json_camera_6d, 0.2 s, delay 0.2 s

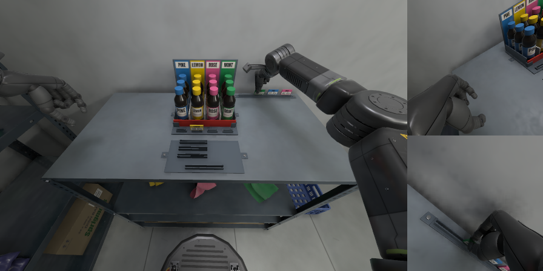R 270 -229 680, 14 58 80, 0 -81 59, 0, tips 15 37 125, 17 51 125, 7 44 71, -10 40 63, -21 39 56. L -348 -57 372, 18 66 73, -1 74 -67, 22, tips 15 -21 124, 15 -73 126, 6 -43 74, -10 -40 66, -22 -39 59. Base. Head 2 40. Camera 1291, 0 -67 -74
{"right": {"position": [0.270, -0.229, 0.680], "rotation": [-0.990, 0.084, 0.115, 0.000, -0.807, 0.590], "gripper": 0.000, "thumb": [0.015, 0.037, 0.125], "index": [0.017, 0.051, 0.125], "middle": [0.007, 0.044, 0.071], "ring": [-0.010, 0.040, 0.063], "little": [-0.021, 0.039, 0.056]}, "left": {"position": [-0.348, -0.057, 0.372], "rotation": [0.984, -0.111, -0.139, -0.011, 0.743, -0.670], "gripper": 0.022, "thumb": [0.015, -0.021, 0.124], "index": [0.015, -0.073, 0.126], "middle": [0.006, -0.043, 0.074], "ring": [-0.010, -0.040, 0.066], "little": [-0.022, -0.039, 0.059]}, "base": [0.000, 0.000, 0.000], "head": [0.027, 0.703]}

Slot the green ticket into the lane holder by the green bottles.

{"right": {"position": [0.265, -0.240, 0.644], "rotation": [-0.990, 0.084, 0.115, 0.000, -0.808, 0.589], "gripper": 0.000, "thumb": [0.016, 0.050, 0.121], "index": [0.018, 0.043, 0.122], "middle": [0.007, 0.044, 0.066], "ring": [-0.010, 0.040, 0.058], "little": [-0.020, 0.040, 0.053]}, "left": {"position": [-0.349, -0.057, 0.372], "rotation": [0.984, -0.112, -0.139, -0.011, 0.743, -0.669], "gripper": 0.022, "thumb": [0.015, -0.021, 0.124], "index": [0.015, -0.073, 0.126], "middle": [0.006, -0.044, 0.074], "ring": [-0.010, -0.040, 0.065], "little": [-0.021, -0.039, 0.059]}, "base": [0.000, 0.000, 0.000], "head": [0.027, 0.702]}
